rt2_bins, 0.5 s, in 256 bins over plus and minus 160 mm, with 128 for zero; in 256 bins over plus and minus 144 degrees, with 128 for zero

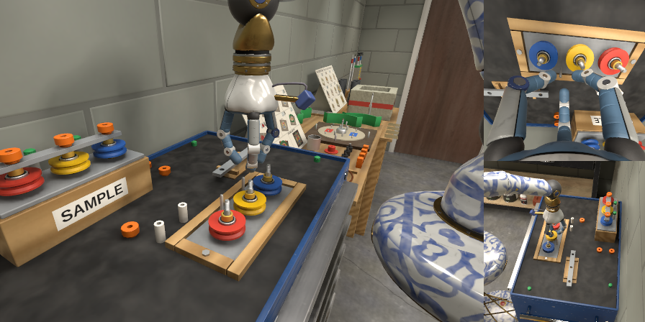R 449 163 94, 0 0 -100, 42 91 0, 30, tips 0 -23 147, 19 11 147, -20 11 146. Base. Camera 234 569 295, 45 -79 -41, -87 -50 1

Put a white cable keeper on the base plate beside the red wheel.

0 170 191 114 128 128 138 201 128 128 128 128 128 128 128 128 128 128 128 128
